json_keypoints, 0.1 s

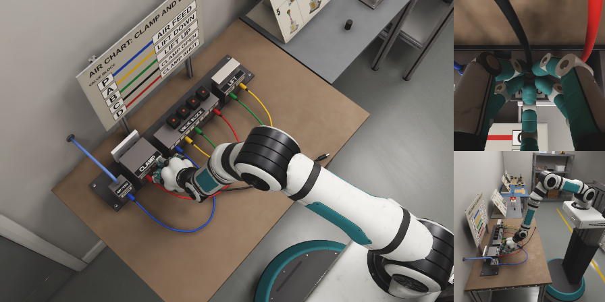R 709 124 910, 67 0 -74, 60 58 55, 17, tips 0 -18 146, 17 -5 146, 9 12 145, -9 13 145, -14 -5 145. Base. Camera 240 367 2264, 25 -28 -93, -75 -66 0
{"arm": {"points": [628.3, 124.0, 998.5, 698.3, 113.1, 899.9, 720.3, 134.5, 920.0], "thumb": [0.0, -18.1, 145.8], "index": [17.1, -4.9, 145.7], "middle": [9.1, 11.9, 144.7], "ring": [-9.2, 12.8, 144.9], "little": [-13.7, -4.8, 144.9]}, "base": [0.0, 0.0, 0.000]}

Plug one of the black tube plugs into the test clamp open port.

{"arm": {"points": [625.8, 124.4, 996.0, 692.1, 109.7, 894.0, 721.8, 138.8, 921.3], "thumb": [0.0, -24.2, 146.8], "index": [23.1, -7.9, 146.7], "middle": [12.5, 17.7, 146.1], "ring": [-13.5, 18.5, 146.4], "little": [-21.9, -6.9, 146.4]}, "base": [-0.1, 0.0, 0.000]}
